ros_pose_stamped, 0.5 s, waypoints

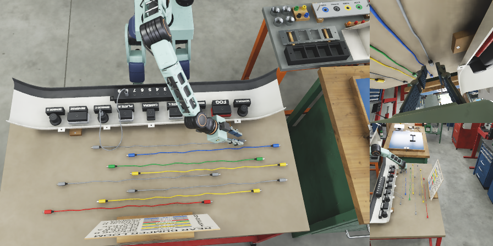R 606 319 28, 2 71 -70, -100 3 0, 29. Base. Camera 1132 -18 1397, -41 8 -91, 8 100 5
pose: {position: {x: 0.6065, y: 0.3194, z: 0.0284}, orientation: {x: -0.643, y: 0.662, z: 0.267, w: 0.277}}
gripper: {position: 0.0293}
base: {forward: 0.0000, left: 0.0000, turn_left: 0.000}

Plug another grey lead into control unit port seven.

pose: {position: {x: 0.6054, y: 0.3264, z: 0.0170}, orientation: {x: -0.647, y: 0.660, z: 0.266, w: 0.274}}
gripper: {position: 0.0218}
base: {forward: 0.0005, left: 0.0000, turn_left: 0.000}
